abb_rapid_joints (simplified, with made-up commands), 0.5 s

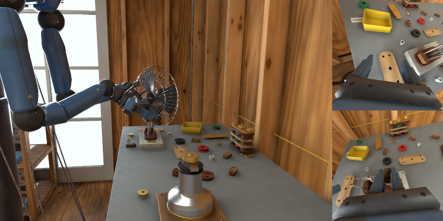R joints -43 0 110 -38 -68 -136, 516 18 989, 82 -1 -57, -1 -100 0, 21. L joints 23 0 102 40 -76 127, 541 259 926, 60 -43 -68, -52 -85 8, 78. Torso joints 747. Base. Camera 445 -1023 1227, 13 97 -20, 99 -13 0
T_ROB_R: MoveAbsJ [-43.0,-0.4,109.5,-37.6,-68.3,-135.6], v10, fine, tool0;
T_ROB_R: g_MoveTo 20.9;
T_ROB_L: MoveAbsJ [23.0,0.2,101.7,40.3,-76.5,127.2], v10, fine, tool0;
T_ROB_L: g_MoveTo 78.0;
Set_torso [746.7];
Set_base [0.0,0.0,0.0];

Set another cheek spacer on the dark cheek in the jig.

T_ROB_R: MoveAbsJ [-43.1,-1.6,101.7,-40.2,-61.3,-129.3], v150, fine, tool0;
T_ROB_R: g_MoveTo 10.6;
Set_base [0.2,0.1,0.0];
